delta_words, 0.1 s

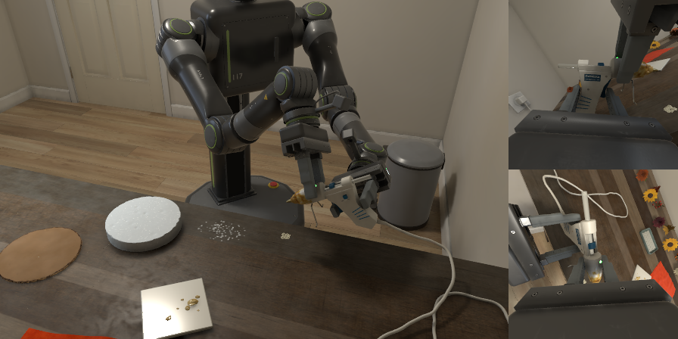R 107 446 631, 15 75 -65, -55 -48 -68, 30. L 169 463 612, -39 -10 -91, -79 55 28, 49. Camera 566, -1 53 85, 100 1 0

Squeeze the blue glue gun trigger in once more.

R right 0 tipright 1 close 30 L up 1 ccw 1 tipleft 1 open 16
